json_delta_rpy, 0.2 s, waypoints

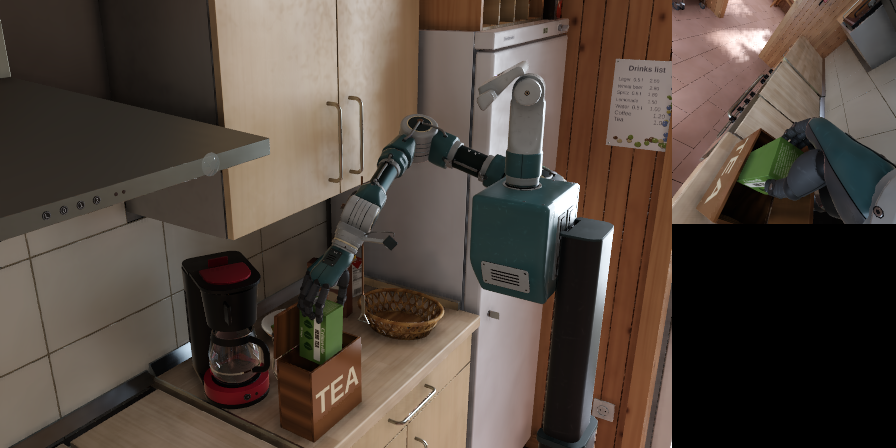R 373 266 286, 12 0 -99, 7 100 0, 61, tips 18 12 126, 23 87 126, 3 89 125, -13 94 122, -28 96 107. Camera -448 1336 985, 56 -75 -35, -81 -59 -2

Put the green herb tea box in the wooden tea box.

{"arm": {"position": {"x": 1.1, "y": -0.2, "z": -43.4}, "rotation": {"roll": 0.0, "pitch": 0.2, "yaw": 0.0}, "grip": 0.48, "thumb": {"thumb_x": 0.2, "thumb_y": 8.0, "thumb_z": -0.3}, "index": {"index_x": -0.1, "index_y": -5.6, "index_z": 0.1}, "middle": {"middle_x": 0.1, "middle_y": -2.9, "middle_z": -0.3}, "ring": {"ring_x": 0.0, "ring_y": 0.2, "ring_z": 0.0}, "little": {"little_x": 0.2, "little_y": -0.6, "little_z": 0.8}}}
